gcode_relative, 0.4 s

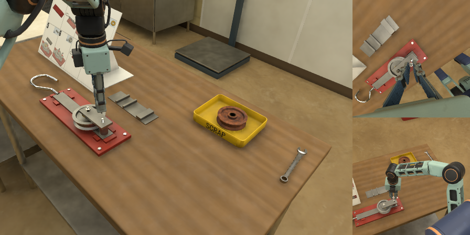R 468 193 129, 0 1 -100, -42 -91 0, 12. Base. Camera 129 -385 619, 58 51 -63, 69 -72 6

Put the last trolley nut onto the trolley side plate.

G91 G1 X-1.0 Y-0.2 Z-10.0 A0.0 B0.0 C0.0 S0.0
